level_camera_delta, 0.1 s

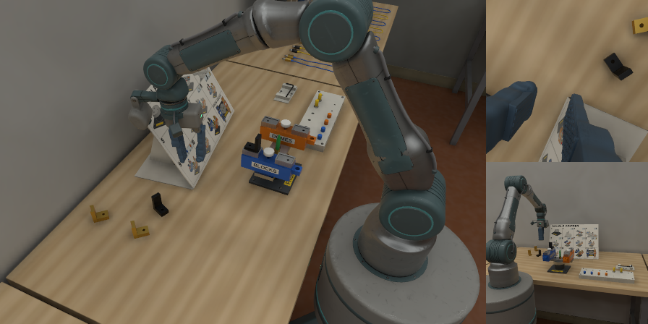R -131 662 750, 9 99 -3, -98 10 16, 31. Base. Camera 1695, 2 67 74, 100 -3 0

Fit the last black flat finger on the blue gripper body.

R465523486498463506500 B500500500
